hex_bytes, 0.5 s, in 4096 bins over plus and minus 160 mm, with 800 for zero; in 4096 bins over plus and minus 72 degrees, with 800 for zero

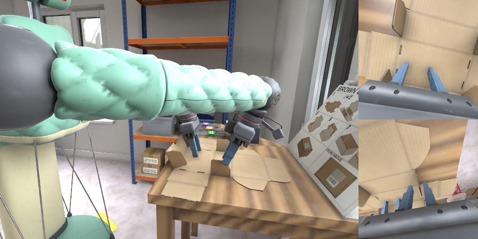R 141 248 532, -35 93 10, -27 0 -96, 26. L 69 293 694, 25 96 -7, -28 0 -96, 49. Base. Camera 1110, 0 24 97, 100 -1 0

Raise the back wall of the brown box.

8487F391C8037507FBC377FB8007F88008008008BE7FF800800
